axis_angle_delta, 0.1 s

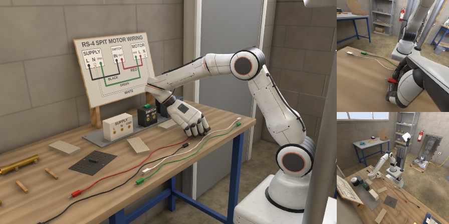R 503 -21 847, 0 -43 -90, -100 1 -1, 9, tips 25 45 154, 25 89 156, 9 61 106, -14 57 93, -30 55 85. Base. Camera -216 930 1407, 64 -68 -36, -73 -68 -1

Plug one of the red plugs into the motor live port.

position: 0.0 0.0 -0.2; rotation: -0.29 0.93 0.22 0.2; gripper: 0.7; thumb: 0.0 0.2 0.1; index: 0.0 -0.3 0.1; middle: 0.0 0.0 0.0; ring: 0.0 0.0 0.0; little: 0.0 0.0 0.0
base: 0.0 0.0 0.0
